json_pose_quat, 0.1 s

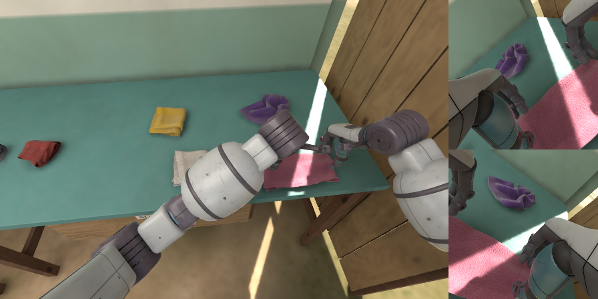R 578 -397 866, -5 0 -100, 100 0 -5, 35, tips 21 30 153, 30 86 154, 6 86 154. L 586 -206 872, -5 1 -100, -98 20 5, 35, tips 22 -30 153, 30 -86 155, 6 -86 155. Base. Head -6 52. Camera 184 -8 1450, 62 -6 -78, -10 -99 0
{"right": {"position": [0.578, -0.397, 0.866], "rotation": [0.017, -0.708, -0.706, 0.020], "gripper": 0.035, "thumb": [0.021, 0.030, 0.153], "index": [0.030, 0.086, 0.154], "middle": [0.006, 0.086, 0.154]}, "left": {"position": [0.586, -0.206, 0.872], "rotation": [0.016, 0.633, -0.774, -0.019], "gripper": 0.035, "thumb": [0.022, -0.030, 0.153], "index": [0.030, -0.086, 0.155], "middle": [0.006, -0.086, 0.155]}, "base": [0.000, 0.000, 0.000], "head": [-0.101, 0.901]}

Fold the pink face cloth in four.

{"right": {"position": [0.573, -0.396, 0.880], "rotation": [0.004, -0.708, -0.706, 0.004]}, "left": {"position": [0.583, -0.206, 0.896], "rotation": [0.016, 0.620, -0.784, -0.019], "thumb": [0.021, -0.030, 0.153], "middle": [0.006, -0.085, 0.155]}, "head": [-0.100, 0.900]}
